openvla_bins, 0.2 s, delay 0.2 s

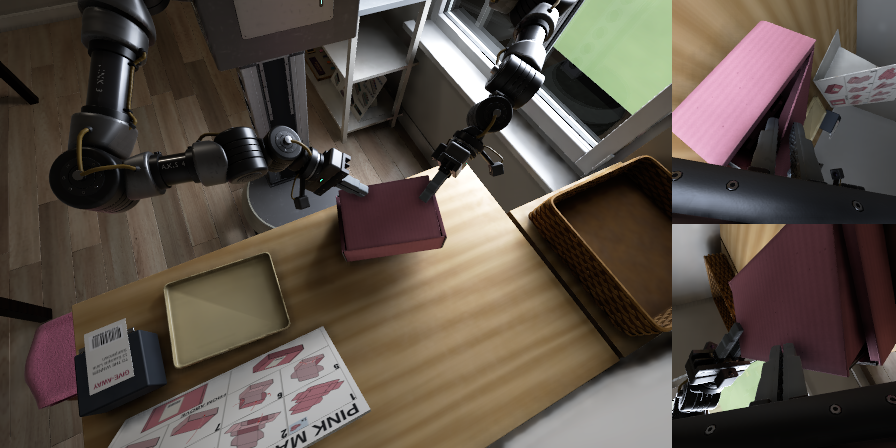R 58 -77 692, 82 33 46, -56 33 76, 2. L 205 -62 690, -56 79 24, -36 3 -93, 14. Base. Camera 720, 4 -44 -90

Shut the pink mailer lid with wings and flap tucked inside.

119 131 124 130 122 121 57 131 129 132 123 113 132 22 128 128 128
